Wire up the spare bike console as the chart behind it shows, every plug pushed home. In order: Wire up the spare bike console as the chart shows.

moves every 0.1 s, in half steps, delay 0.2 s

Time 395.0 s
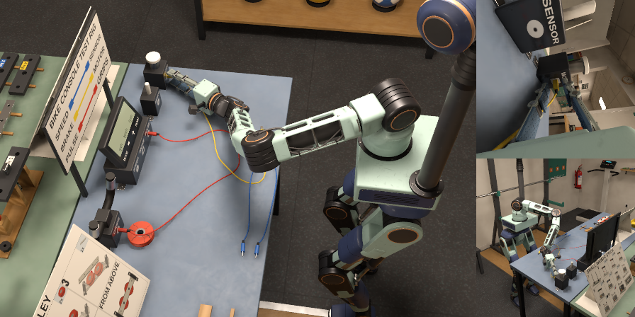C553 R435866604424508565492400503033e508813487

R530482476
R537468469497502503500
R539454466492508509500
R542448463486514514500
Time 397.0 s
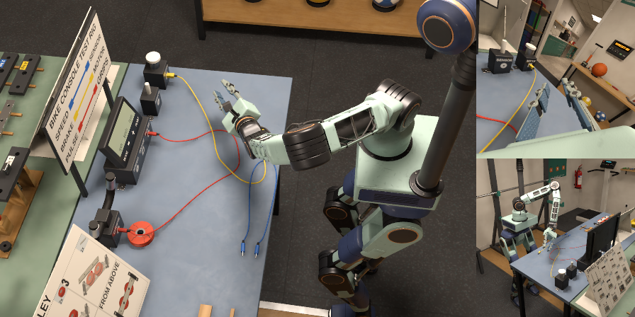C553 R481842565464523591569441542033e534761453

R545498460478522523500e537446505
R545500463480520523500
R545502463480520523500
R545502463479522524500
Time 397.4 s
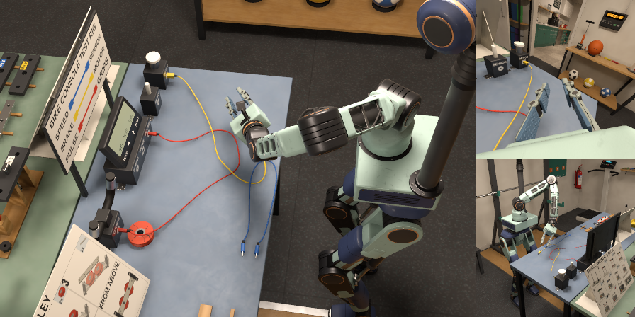C553 R490842557473531591582458539033e543750454

R546504462479522524500
R546508462478522523500
R546510464479522521500
R545514466479520521500
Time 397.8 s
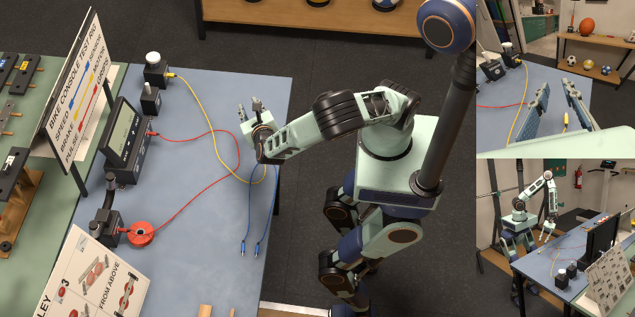C553 R500843549480542589593479531033e550739458

R541522470482518521500e523484500
R535526479486516517500e513498493
R524526487490510510500e504504493
R513520496494506503500e497506494
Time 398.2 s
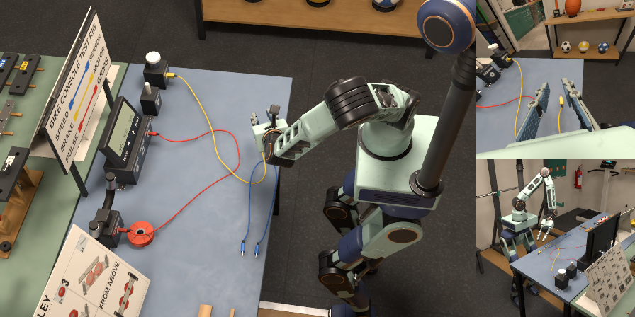C553 R509848542484551584598498520033e555735458

Re496504496
R500502500500500500500
hold
hold
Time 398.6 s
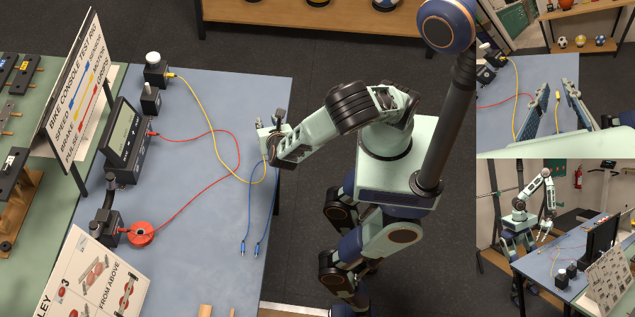C553 R511850542485553584598500517033e555737457

R499516501
R494534503500502500500
R489552503
R487564504499504501500
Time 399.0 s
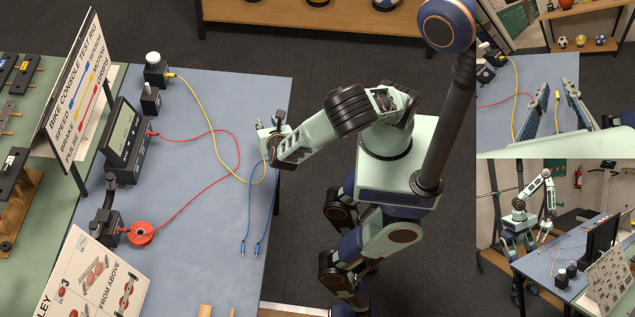C553 R510855542486553584599500517033e552740455

R492566506
R494556506
R496542510
R499528513
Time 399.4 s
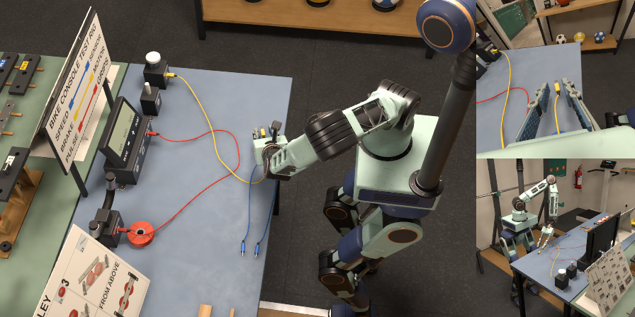C553 R508867543487553584599500515033e543754450

R499518513
R499508510e497514494
Re500506497
hold
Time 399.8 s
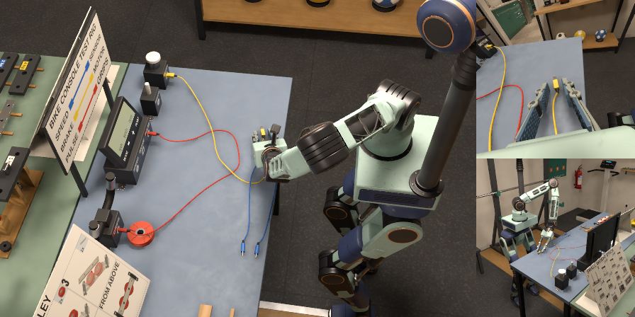C553 R508872546487553584599500515033e541760448

hold
R499500501500500500468
hold
R500500500
hold
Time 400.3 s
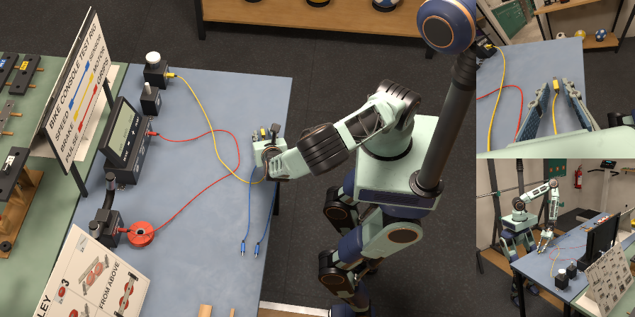C553 R508872546487553584599500515026e540760448

hold
hold
hold
hold
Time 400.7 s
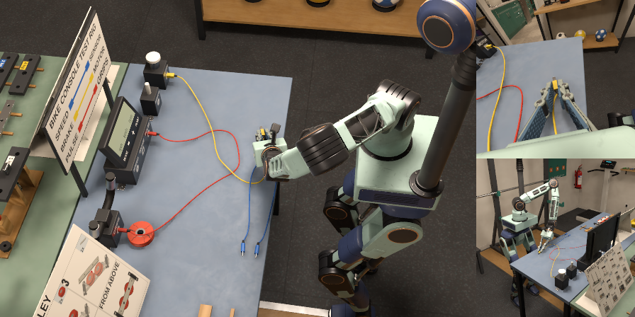C553 R508872546487553584599500515011e541760448

R496488499
R493472496503498497500
R486454492507494490500e513460515
R476446487511488486500e516460515
R469452483517484483500e511474511
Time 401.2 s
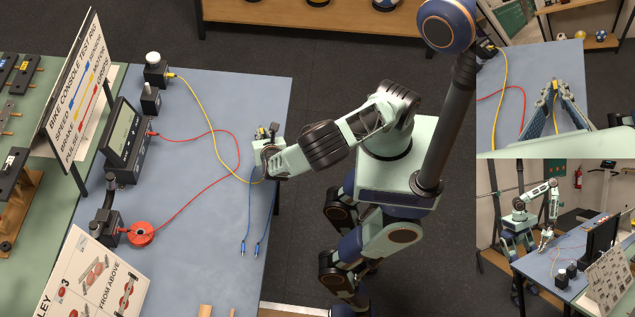C553 R507868545487552584599498517011e542754450

R465460482521482479500e507492501
R462470479522482477500e501508493
R457476478520480477500e500512492
R459482479520480477500
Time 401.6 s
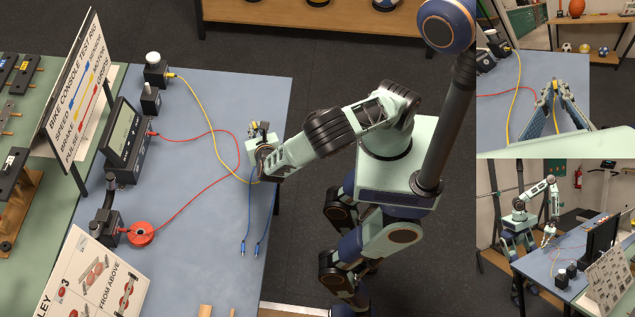C553 R500857542483543589595481527011e544751452

R457484478520480477500
R457488478521480479500
R455490478521480479500
R455492478520480477500
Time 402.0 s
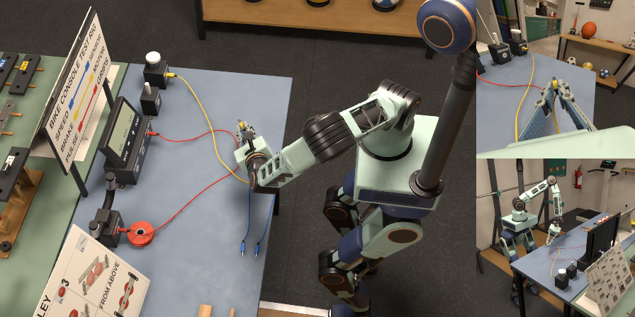C553 R491853537477533591585461536011e543755450

R455494478520480477500
R455496478518480479500
R455496478518480479500e498528484
R455498478521480479500
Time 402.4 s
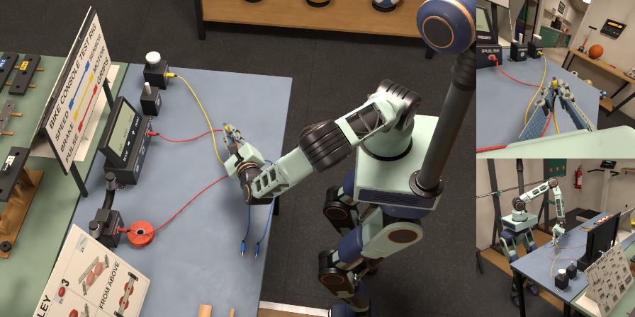C553 R481851532468523592571442539011e541760448

R453500476521480479500
R452502478520480477500
R453502479520480477500
R455504478520480477500
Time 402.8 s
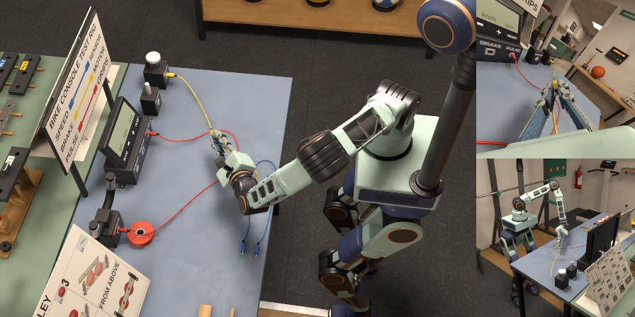C553 R470851527458515589554425538011e540766445

R452506478520480477500
R453506479520480477500
R453506479520480477500e497528492
R455508480520480477500
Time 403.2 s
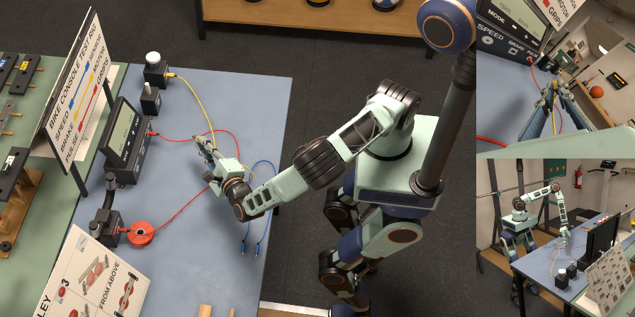C553 R460852522448510585534412532011e538771444

R453510479520480477500
R453512482520480477500
R453514482520480477500
R453516485520480477500
